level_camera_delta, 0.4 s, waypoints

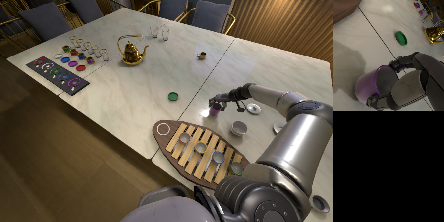R 290 610 453, 0 100 0, -89 0 46, 56, tips 14 6 105, 18 76 106, 3 73 106, -8 34 55. Base. Head -15 55. Camera 675, 0 82 57, 100 0 0

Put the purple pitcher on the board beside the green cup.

R500500500500499500483t500504499i500495499m500493498r500500500 B500500500 E501500
